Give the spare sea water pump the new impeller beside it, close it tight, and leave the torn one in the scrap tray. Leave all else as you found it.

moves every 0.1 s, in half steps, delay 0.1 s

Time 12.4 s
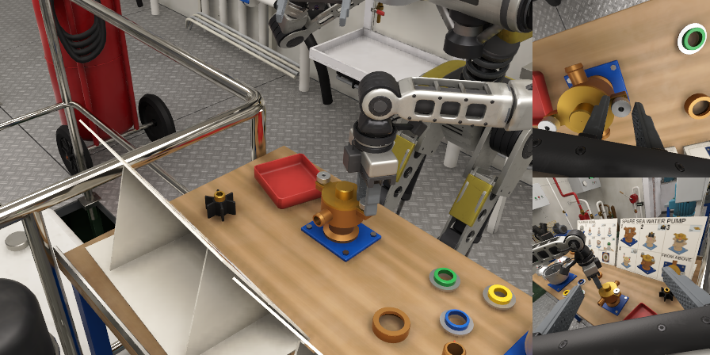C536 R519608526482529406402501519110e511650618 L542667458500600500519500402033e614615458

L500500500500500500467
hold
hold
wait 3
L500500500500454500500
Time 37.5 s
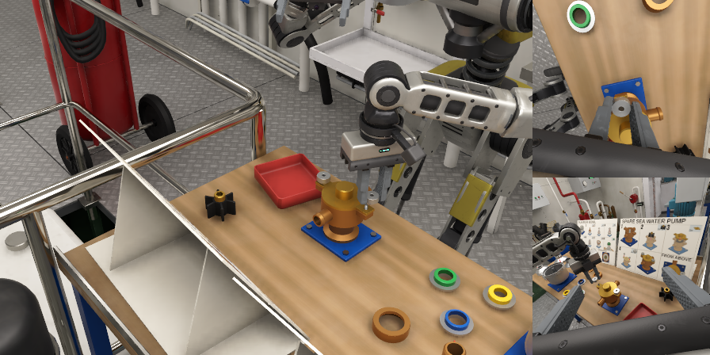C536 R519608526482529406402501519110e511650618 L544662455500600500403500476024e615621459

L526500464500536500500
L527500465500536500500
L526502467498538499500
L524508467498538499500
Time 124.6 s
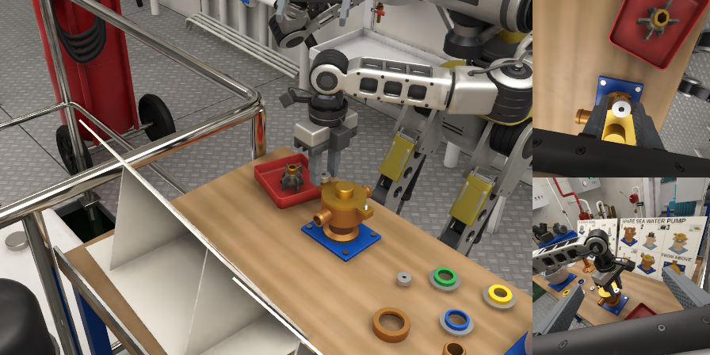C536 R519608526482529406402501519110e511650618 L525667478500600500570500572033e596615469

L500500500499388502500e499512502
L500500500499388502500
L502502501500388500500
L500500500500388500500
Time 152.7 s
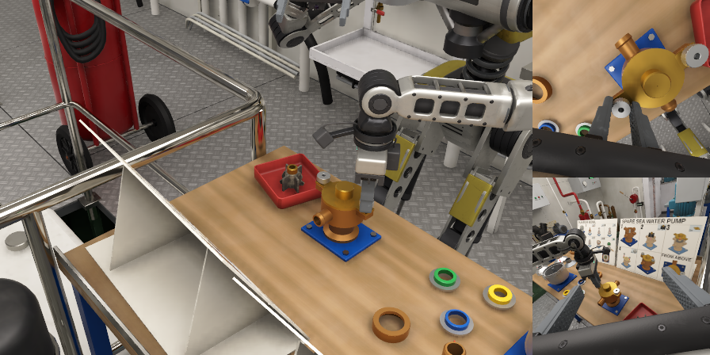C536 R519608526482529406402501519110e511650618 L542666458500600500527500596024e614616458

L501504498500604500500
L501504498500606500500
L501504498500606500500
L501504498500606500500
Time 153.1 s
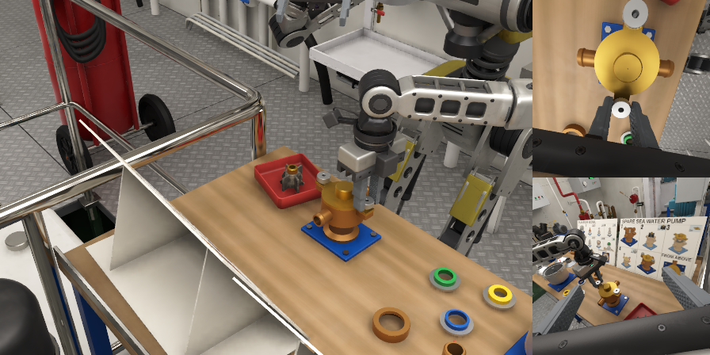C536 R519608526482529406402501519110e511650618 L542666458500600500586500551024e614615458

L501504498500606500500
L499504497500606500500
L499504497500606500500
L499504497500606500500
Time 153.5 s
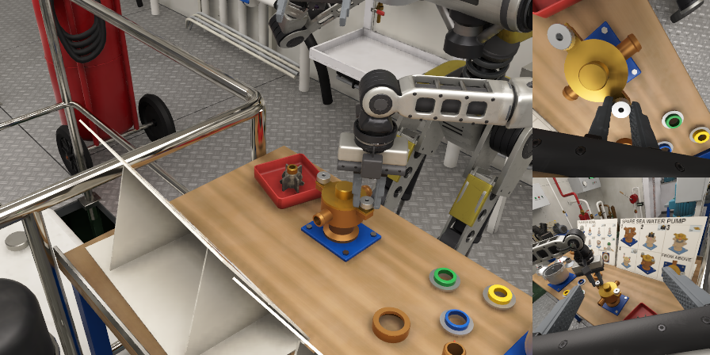C536 R519608526482529406402501519110e511650618 L542666458500600500597500475024e614614458

L499504497500606500500
L499504497500606500500
L499504497500606500500
L499506497500598500510
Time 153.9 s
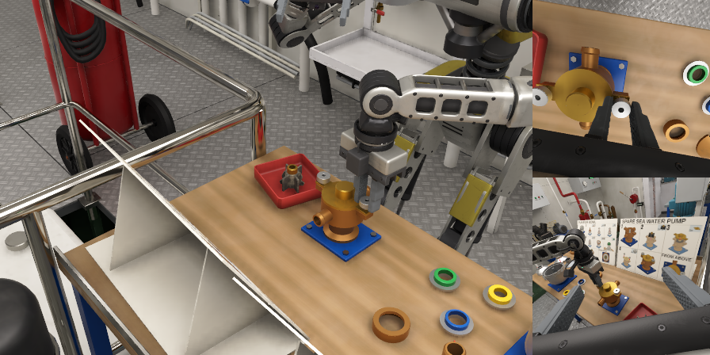C536 R519608526482529406402501519110e511650618 L542666458500600500552500414024e614613458

L499506497500562500508
L498504499500524500500
hold
L500498500500492500500
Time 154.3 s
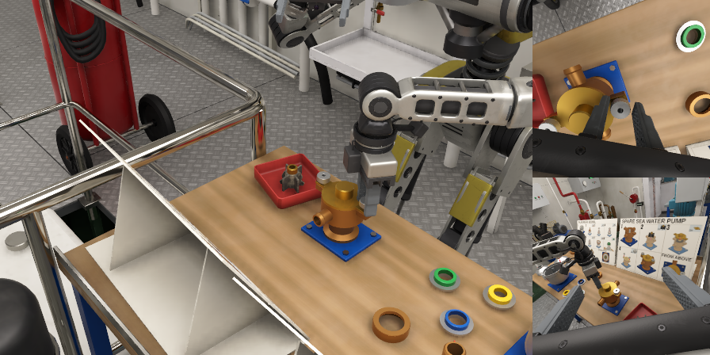C536 R519608526482529406402501519110e511650618 L542667458500600500517500401032e614613458

L500500500500454500500
L500500500500412500500
L500500500500392500500
L500500500500388500500
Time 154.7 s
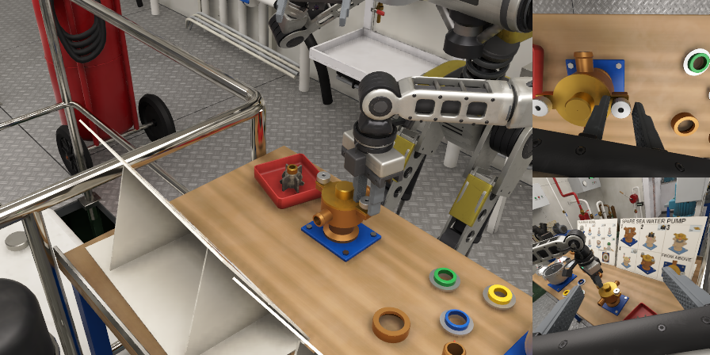C536 R519608526482529406402501519110e511650618 L542667458500600500557500418032e614613458

L502500501500388500500
L502500501500388500500
L500498500500388500500
L498498499500388500500
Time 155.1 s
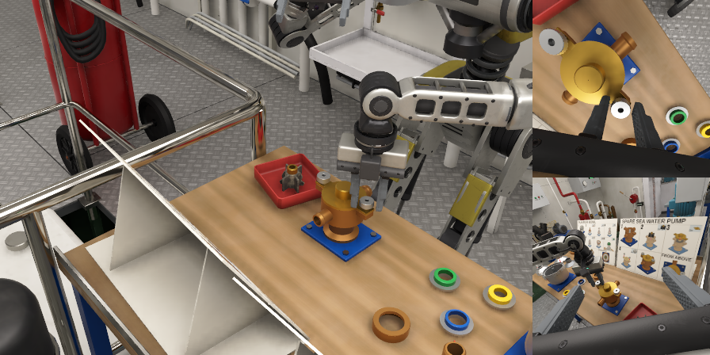C536 R519608526482529406402501519110e511650618 L542667458500600500599500486032e614614458

L500500500500388500500
L500500500500388500500
L500500500500388500500
L500500500500388500500
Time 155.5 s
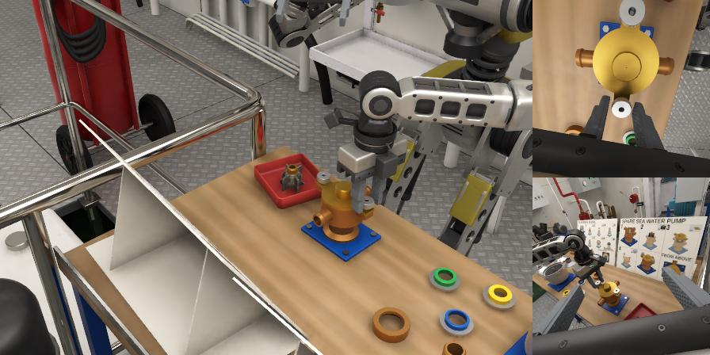C536 R519608526482529406402501519110e511650618 L542667458500600500577500564032e614615458

L502500501500388500500
L502500501500388500500
L500500500500388500500
L498500499500386500500
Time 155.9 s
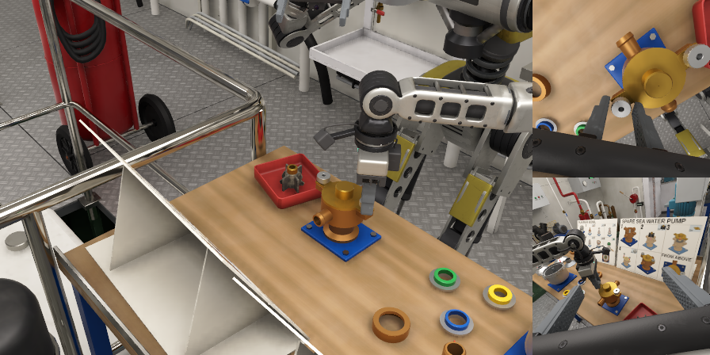C536 R519608526482529406402501519110e511650618 L542667458500600500504500600032e614616458

L500500500500388500500
L502500501500388500500
L500498500500388500500
L500498500500388500500
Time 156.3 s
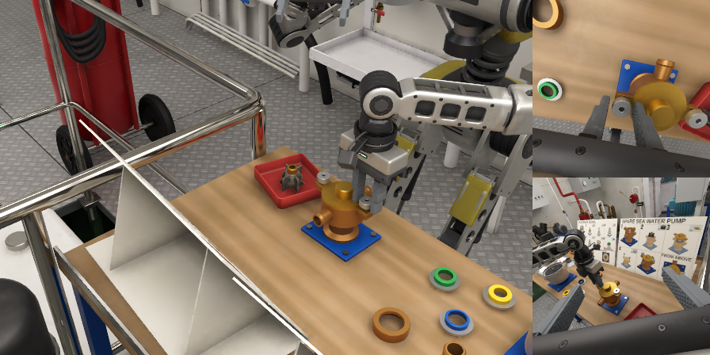C536 R519608526482529406402501519110e511650618 L542667458500600500429500570032e614618458

L500500500500388500500
L500500500500388500500
L500500500500388500500
L500500500500388500500
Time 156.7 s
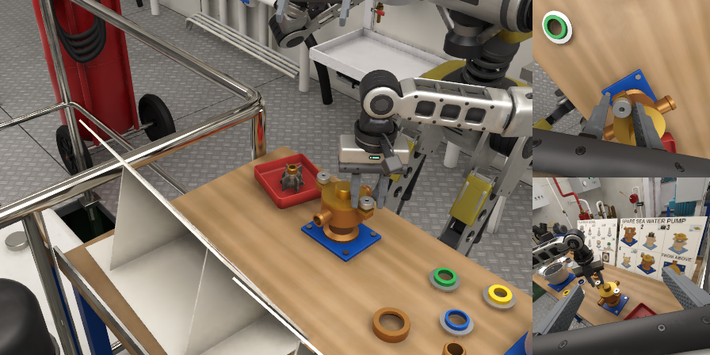C536 R519608526482529406402501519110e511650618 L542666458500600500400500495032e614619459

L500500500500388500500
L500500500501388498500
L499500502500388500500
L500500500500396500500
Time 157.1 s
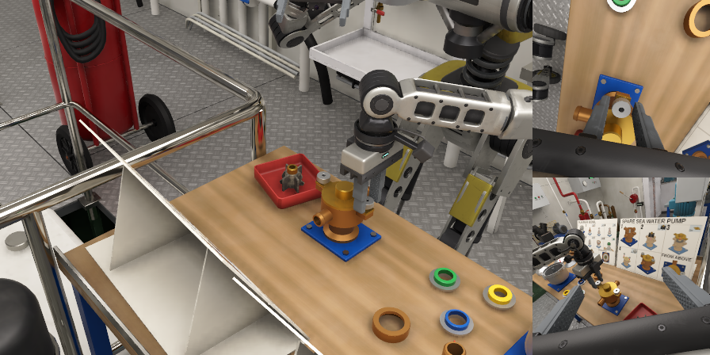C536 R519608526482529406402501519110e511650618 L542666458500600500437500422032e614621459

L500500500500434500500
L500500500
L500500500500496500500
L500500500500500500467
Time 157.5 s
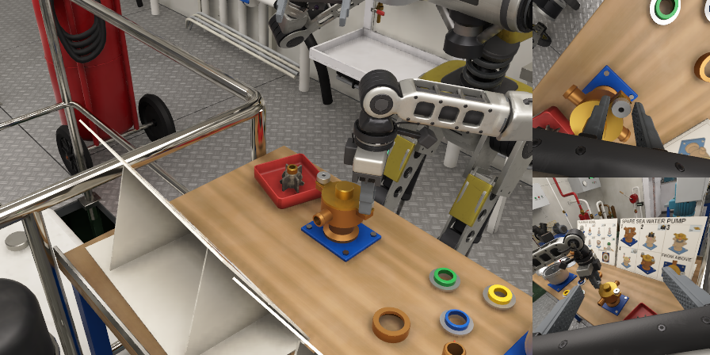C536 R519608526482529406402501519110e511650618 L542666458500600500472500404032e614622460

hold
hold
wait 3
L500500500500546500500
L500500500500592500500
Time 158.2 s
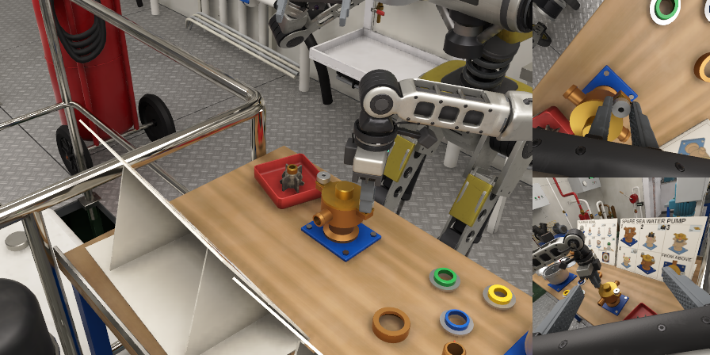C536 R519608526482529406402501519110e511650618 L542666458500600500472500404024e614622460

L502500501500610500500
L502500501500612500500
L502500501500612500500
L501500503500612500500
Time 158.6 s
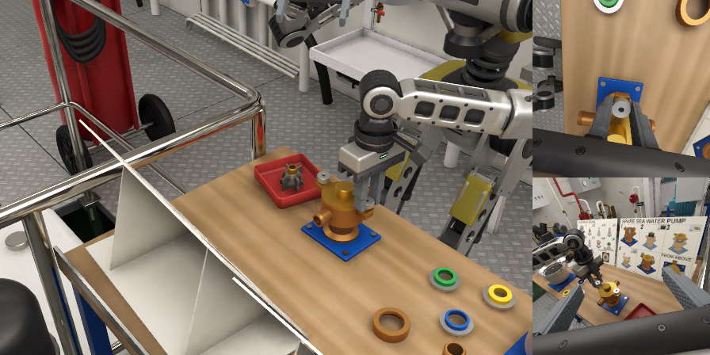C536 R519608526482529406402501519110e511650618 L542666458500600500414500448024e614620459

L501500503500612500500
L502500501500612500500
L502500501500612500500
L502500501500612500500
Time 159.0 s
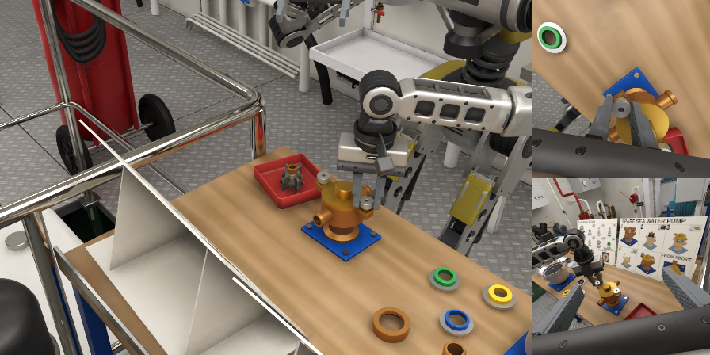C536 R519608526482529406402501519110e511650618 L542666458500600500404500528024e614619459

L502500501500612500500
L503500502500612500500
L503500502500612500500
L503500502500612500500
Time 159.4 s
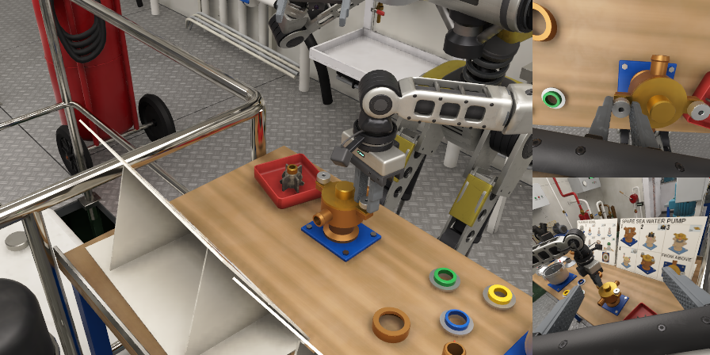C536 R519608526482529406402501519110e511650618 L542666458500600500456500590024e614617458

L502500501498612499500
L502500501498614499500
L503500499500614500500
L503500499498612499500
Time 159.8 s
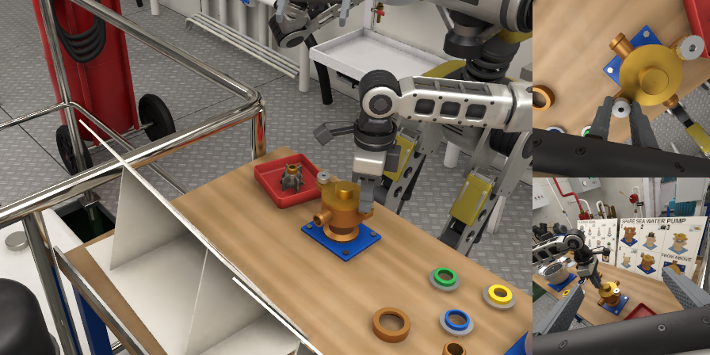C536 R519608526482529406402501519110e511650618 L542666458500600500537500593024e614616458

L503500499498612499500
L503500499498612499500
L503500499500612500500
L503502499500612500500
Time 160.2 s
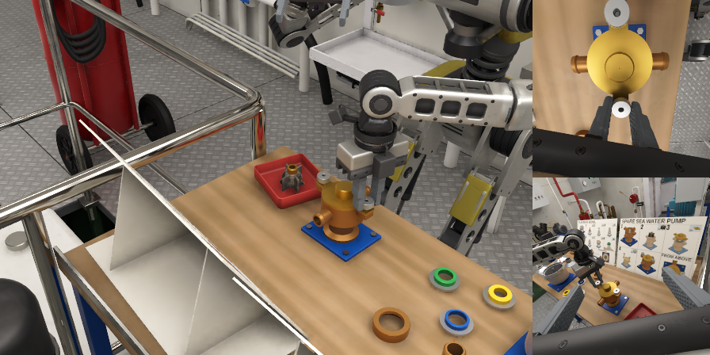C536 R519608526482529406402501519110e511650618 L542666458500600500594500535024e614615458

L503502499498612499500
L503502499498612499500
L501502498500612500500
L500502500500612500500
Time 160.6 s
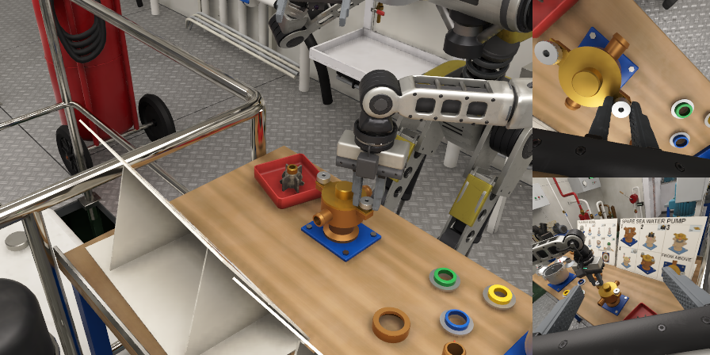C536 R519608526482529406402501519110e511650618 L542666458500600500584500445024e615614458

L500502500500612500500
L500502500500604500510
L500502500500566500509
L500500500500516500500
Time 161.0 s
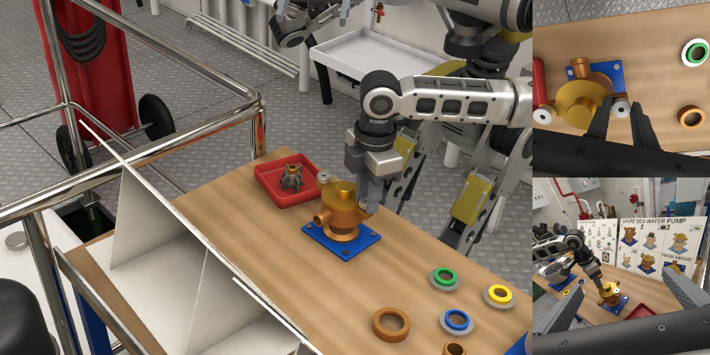C536 R519608526482529406402501519110e511650618 L542667458500600500528500404034e615613458

L500498500500458500500
L500498500500412500500
L500500500500392500500
L500500500500388500500
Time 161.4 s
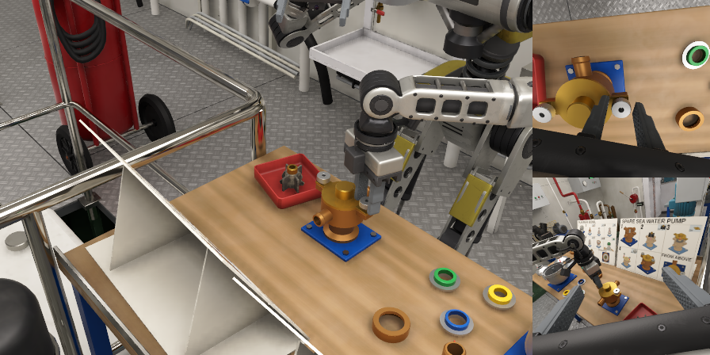C536 R519608526482529406402501519110e511650618 L542666458500600500549500413033e615613458

L500500500500388500500
L500500500500388500500
L500500500500388500500
L500500500500388500500
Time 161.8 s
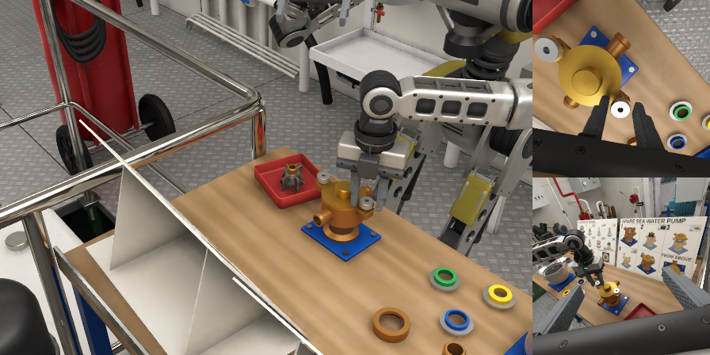C536 R519608526482529406402501519110e511650618 L542667458500600500599500487033e615615458

L500500500500388500500
L500500500500386500500
L500500500500386500500
L500500500500388500500
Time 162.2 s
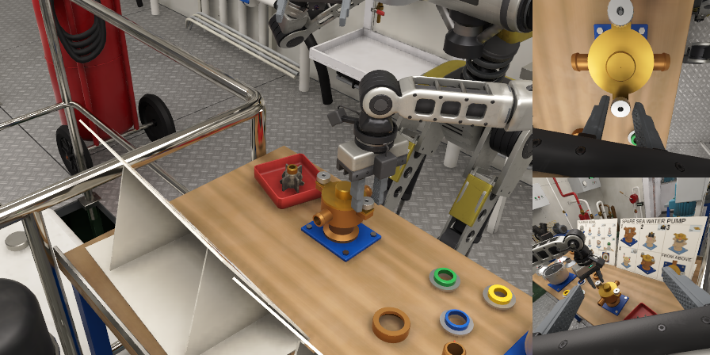C536 R519608526482529406402501519110e511650618 L542667458500600500582500557033e614615458

L500500500500388500500
L500500500500388500500
L500500500500388500500
L500500500500388500500
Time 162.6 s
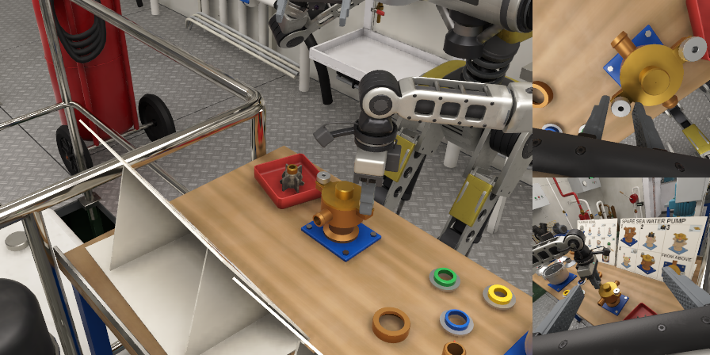C536 R519608526482529406402501519110e511650618 L542666458500600500513500599033e614617458

L500500500500388500500
L500500500500388500500
L500500500500388500500
L500500500500388500500
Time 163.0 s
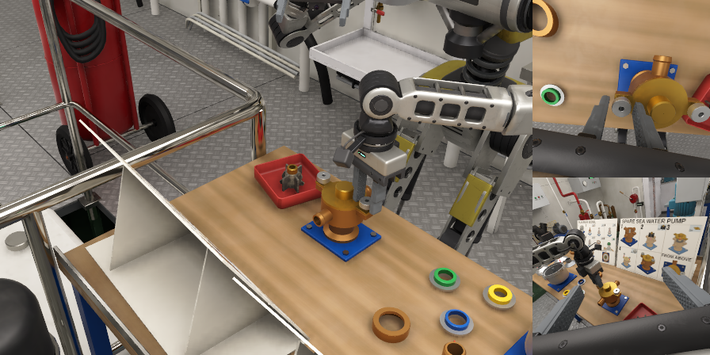C536 R519608526482529406402501519110e511650618 L542667458500600500436500577033e614618459

L500500500500388500500
L500502500500388500500
L500500500500388500500
L500500500500388500500
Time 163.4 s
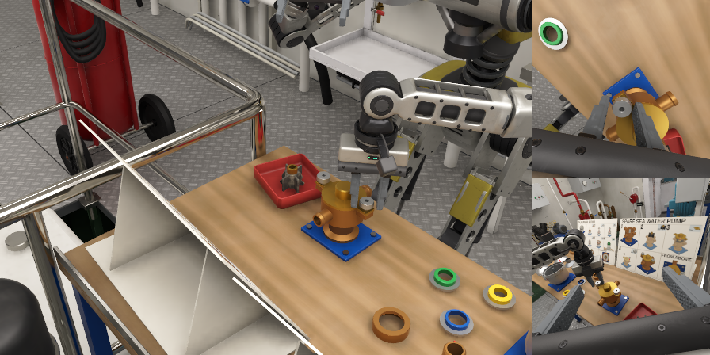C536 R519608526482529406402501519110e511650618 L542667458500600500400500504033e614620459

L500500500501388498500
L500500500501388498500
L500500500500388500500
L500500500500396500500
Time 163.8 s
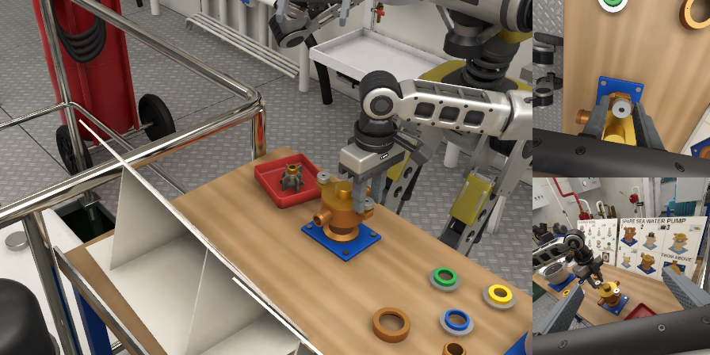C536 R519608526482529406402501519110e511650618 L542667458500600501430500429033e614622459

L500500500500434500500
hold
L500500500500496500500
L500500500500500500467
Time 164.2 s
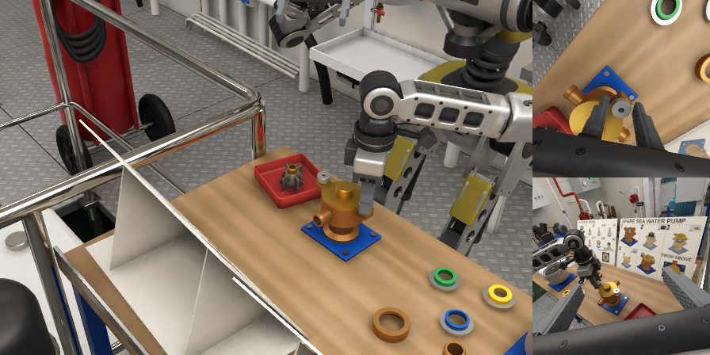C536 R519608526482529406402501519110e511650618 L542667458500600500473500404033e614623460

hold
hold
hold
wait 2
L500500500500546500500
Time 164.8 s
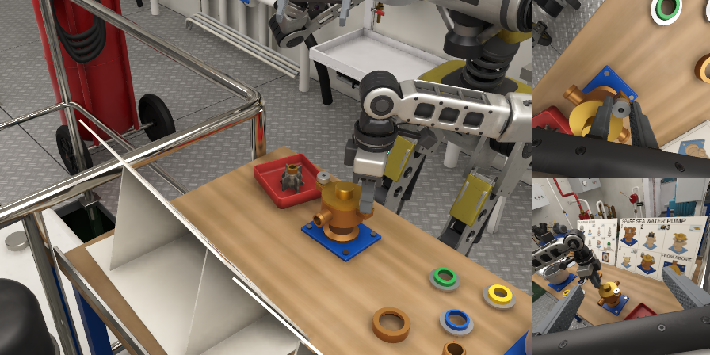C536 R519608526482529406402501519110e511650618 L542667458500600500473500404024e614623460

L500500500500592500500
L499500502500610500500
L501500503500612500500
L501500503500614500500
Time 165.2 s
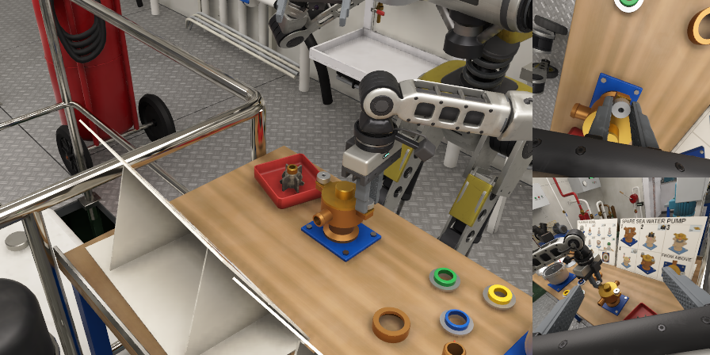C536 R519608526482529406402501519110e511650618 L542667458500600500428500431024e614621459

L501500503500614500500
L501500503500612500500
L501500503500612500500
L501500503500612500500
